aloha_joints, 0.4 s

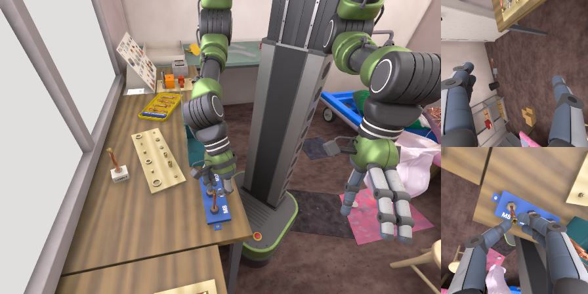R joints -37 6 73 29 -55 120, 419 72 122, 3 -9 -100, -10 -99 8, 12, tips 0 -13 146, 12 13 146, -12 19 146. L joints 29 -23 122 0 -94 1, 379 389 273, 62 35 -70, -61 -35 -71, 126, tips 0 75 145, 12 -74 147, -12 -74 147. Torso joints 843. Base. Camera 697 317 601, -58 -49 -65, -65 76 1
[0.507, -0.398, 2.124, -0.001, -1.634, 0.013, 1.00, 0.000, 0.075, 0.145, 0.012, -0.074, 0.147, -0.012, -0.074, 0.147, -0.640, 0.102, 1.266, 0.514, -0.963, 2.089, 0.10, 0.000, -0.013, 0.146, 0.012, 0.013, 0.146, -0.012, 0.019, 0.146, 0.843, 0.000, 0.000, 0.000]

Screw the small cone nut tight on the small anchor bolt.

[0.507, -0.398, 2.124, -0.001, -1.634, 0.013, 1.00, 0.000, 0.075, 0.145, 0.012, -0.074, 0.147, -0.012, -0.074, 0.147, -0.582, 0.255, 1.065, 0.582, -1.560, 1.076, 0.13, 0.000, -0.018, 0.146, 0.012, 0.015, 0.146, -0.012, 0.016, 0.147, 0.843, 0.000, 0.000, 0.000]
